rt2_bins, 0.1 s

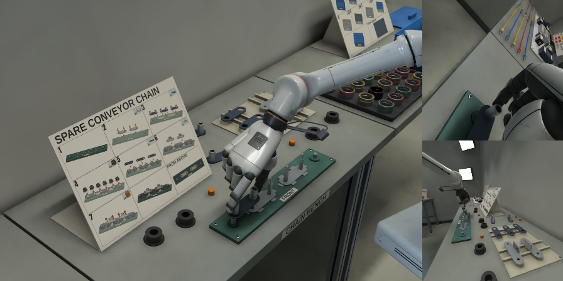R 338 523 77, 18 7 -98, -31 95 1, 62, tips 21 11 177, 21 125 178, 9 64 89, -15 61 79, -31 60 72. Base. Camera -556 1233 968, 70 -47 -54, -54 -84 3

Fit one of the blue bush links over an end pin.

0 128 128 126 128 129 128 166 128 128 128 128 128 128 128 128 128 128 128 128 128 128 128 128 128 128
